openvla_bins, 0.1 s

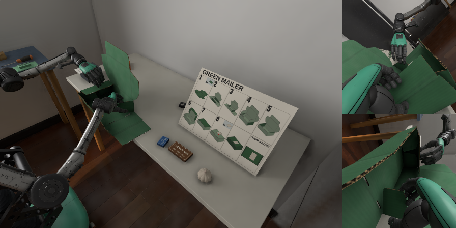R -246 -29 957, 51 21 83, -68 -49 54, 55, tips 15 19 124, 20 92 123, 2 85 124, -9 69 117, -27 77 110. L -427 -168 1072, 41 79 45, -62 -12 78, 41, tips 15 -22 123, 21 -79 126, 4 -76 124, -12 -79 121, -28 -81 110. Base. Camera 1477, 1 -75 -66

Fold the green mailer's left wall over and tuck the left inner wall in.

124 117 119 126 129 138 163 128 122 128 128 132 128 128 133 128 127 130 128 128 132 128 128 128 128 128 128 128 0 128 126 127 128 130 128 128 131 128 128 130 128 128 130 128 128 128 128
